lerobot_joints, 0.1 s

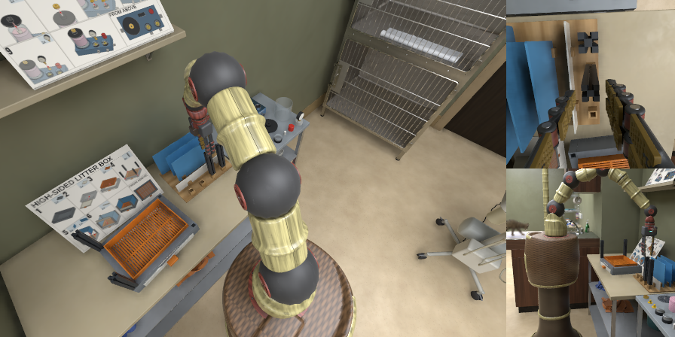R joints 23 31 29 76 1 44 -110, 631 -257 242, 0 0 -100, -100 7 0, 41. Torso joints 344. Base. Camera 26 133 1075, 37 -44 -82, -76 -65 0
{"j1.pos": 23.4, "j2.pos": 31.1, "j3.pos": 29.2, "j4.pos": 75.8, "j5.pos": 0.6, "j6.pos": 43.5, "j7.pos": -110.0, "grip.pos": 31, "t1.pos": 344.2, "forward.pos": 0.0, "left.pos": 0.0, "turn_left.pos": 0.0}

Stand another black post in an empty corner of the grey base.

{"j1.pos": 23.2, "j2.pos": 32.9, "j3.pos": 30.3, "j4.pos": 75.4, "j5.pos": 0.4, "j6.pos": 40.6, "j7.pos": -109.7, "grip.pos": 0, "t1.pos": 344.1, "forward.pos": 0.0, "left.pos": 0.0, "turn_left.pos": 0.0}
